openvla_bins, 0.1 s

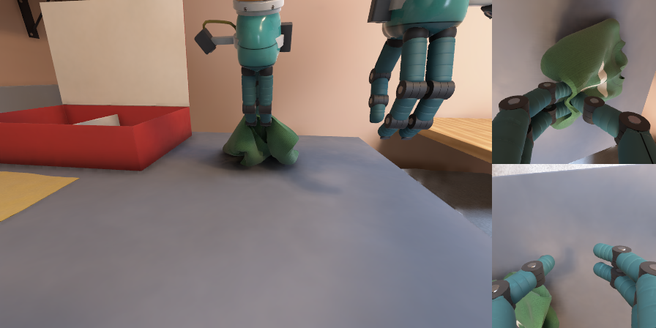R 176 -57 270, 2 88 47, -14 47 -87, 41, tips 0 -30 146, 12 29 147, -12 29 147. L 23 -81 364, 6 71 70, 13 -70 70, 0, tips 0 5 142, 12 -8 145, -12 -8 145. Base. Head 8 22. Camera 966, 0 -93 -37

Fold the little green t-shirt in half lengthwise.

126 129 128 129 128 128 84 128 128 128 128 128 128 128 128 128 127 134 125 126 128 128 0 128 128 128 128 128 128 128 128 128 128 128 128 128 128
